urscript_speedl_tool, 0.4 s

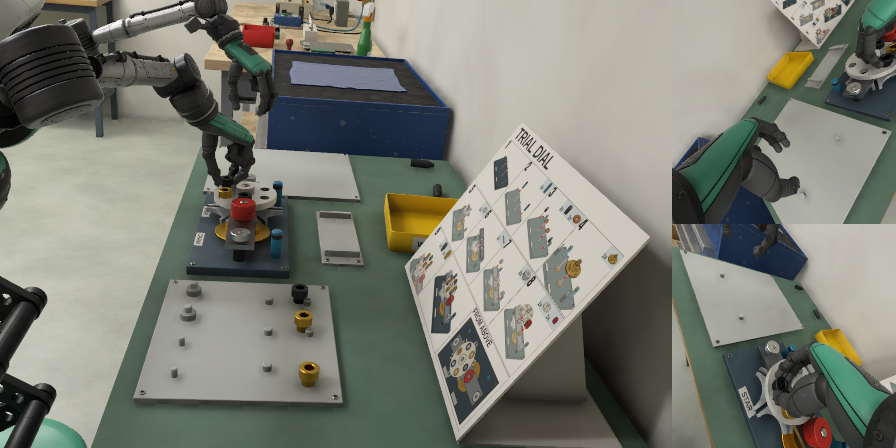R -163 429 1154, 1 100 1, 77 -1 64, 15, tips 14 32 124, 24 62 126, 6 63 125, -10 43 56, -22 42 51. L -155 368 1439, 1 100 0, -93 0 37, 45, tips 15 -16 124, 24 -76 125, 6 -76 125, -10 -41 66, -21 -39 60. Base. Camera 505, 3 40 92, 100 -9 0

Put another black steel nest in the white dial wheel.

speedl(in_tool([0.000, -0.001, 0.003, 0.00, 0.00, 0.00]), a=5) # right
rq_move(254) # right
set_thumb([0.000, 0.000, 0.000]) # right
set_index([0.000, 0.000, 0.000]) # right
set_middle([0.000, 0.000, 0.000]) # right
set_ring([0.000, 0.000, 0.000]) # right
set_little([0.000, 0.000, 0.000]) # right
speedl(in_tool([0.000, 0.000, 0.000, 0.00, 0.00, 0.00]), a=5) # left
rq_move(135) # left
set_thumb([0.000, 0.000, 0.000]) # left
set_index([0.000, 0.000, 0.000]) # left
set_middle([0.000, 0.000, 0.000]) # left
set_ring([0.000, 0.000, 0.000]) # left
set_little([0.000, 0.000, 0.000]) # left
set_base([0.000, 0.000, 0.000])
